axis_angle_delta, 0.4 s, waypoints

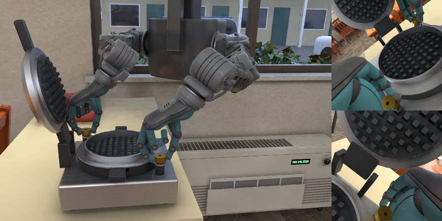R 696 16 966, 1 0 -100, 64 -77 0, 21, tips 15 27 124, 24 64 125, 6 64 125, -10 42 56. L 739 273 968, 0 0 -100, -54 84 0, 22, tips 16 -29 124, 24 -65 125, 6 -65 125, -10 -43 55. Base. Camera 1284 560 1261, -85 -43 -29, -46 89 2

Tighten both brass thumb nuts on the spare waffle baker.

right position: 0.1 -0.1 0.0; rotation: -0.02 0.03 1.00 14.5; gripper: 2.8; thumb: 0.0 -0.5 0.0; index: 0.0 0.4 0.0; middle: 0.0 0.4 0.0; ring: 0.0 0.0 0.0
left position: 0.2 0.0 -0.1; rotation: 0.00 -0.01 1.00 15.2; gripper: 2.7; thumb: 0.0 0.3 0.0; index: 0.0 -0.3 0.0; middle: 0.0 -0.3 0.0; ring: 0.0 0.1 0.0
base: 0.0 0.0 0.0
